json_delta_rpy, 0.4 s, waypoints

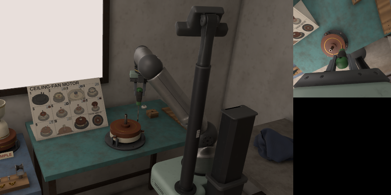R 503 83 1083, 0 1 -100, -40 -91 -1, 32. Camera -845 797 1748, 79 -45 -41, -47 -88 6

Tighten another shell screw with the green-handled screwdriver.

{"arm": {"position": {"x": 27.7, "y": 18.1, "z": 1.7}, "rotation": {"roll": -0.3, "pitch": -0.7, "yaw": 48.8}, "grip": 0.00}}
